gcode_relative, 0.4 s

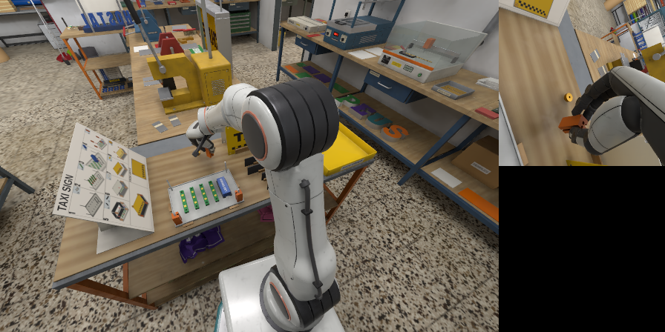R 693 130 101, 22 -26 -94, 78 63 0, 19, tips 21 45 176, 34 85 178, 9 85 178, -14 60 80, -31 59 72. Base. Head -17 48. Camera 17 134 712, 63 -19 -75, -29 -96 0

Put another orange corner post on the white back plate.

G91 G1 X-22.2 Y34.2 Z11.8 A0.0 B-0.2 C-5.1 S4.1
